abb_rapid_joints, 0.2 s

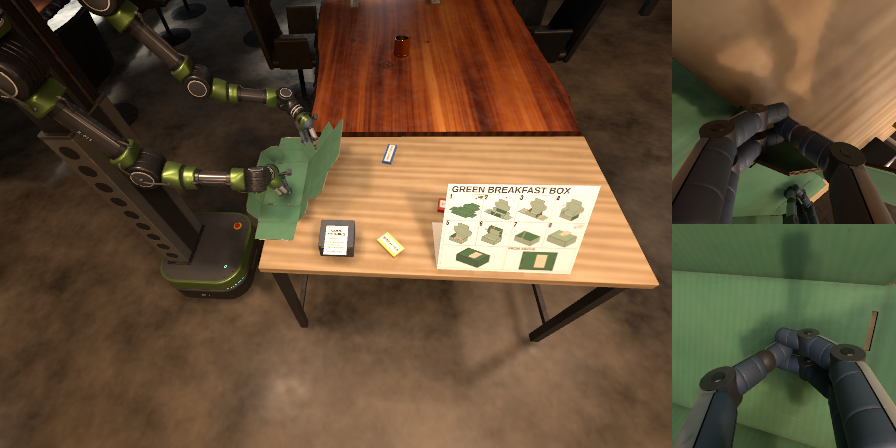R joints -6 15 66 55 -75 66, 598 -46 818, 29 25 -92, 21 -96 -19, 0, tips 0 -1 143, 12 2 144, -12 -1 141. L joints 11 21 54 79 -52 95, 680 180 836, 31 -45 -84, 71 -47 52, 0, tips 0 0 143, 12 -5 146, -12 -4 146. Torso joints 707. Base. Camera 938 -889 1817, -10 56 -82, 99 8 -7
T_ROB_R: MoveAbsJ [-6.3,15.3,66.3,55.1,-74.7,66.3], vmax, fine, tool0;
T_ROB_R: g_MoveTo 0.0;
T_ROB_R: Set_thumb [0.0,-1.3,142.6];
T_ROB_R: Set_index [11.5,1.5,144.3];
T_ROB_R: Set_middle [-11.5,-0.6,141.4];
T_ROB_L: MoveAbsJ [10.9,20.6,54.4,78.7,-51.5,95.4], vmax, fine, tool0;
T_ROB_L: g_MoveTo 0.0;
T_ROB_L: Set_thumb [0.0,-0.1,142.9];
T_ROB_L: Set_index [11.5,-4.5,145.6];
T_ROB_L: Set_middle [-11.5,-4.2,145.5];
Set_torso [707.4];
Set_base [0.0,0.0,0.0];

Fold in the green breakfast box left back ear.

T_ROB_R: MoveAbsJ [-6.5,15.3,64.7,55.1,-73.9,65.6], vmax, fine, tool0;
T_ROB_R: Set_thumb [0.0,17.7,130.9];
T_ROB_R: Set_index [11.5,-11.6,136.9];
T_ROB_R: Set_middle [-11.5,-11.2,137.4];
T_ROB_L: MoveAbsJ [13.3,21.7,51.0,85.5,-61.7,89.1], vmax, fine, tool0;
T_ROB_L: Set_thumb [0.0,-17.3,131.2];
T_ROB_L: Set_index [11.5,10.9,137.2];
T_ROB_L: Set_middle [-11.5,12.0,137.1];
Set_base [-0.2,-0.2,0.0];
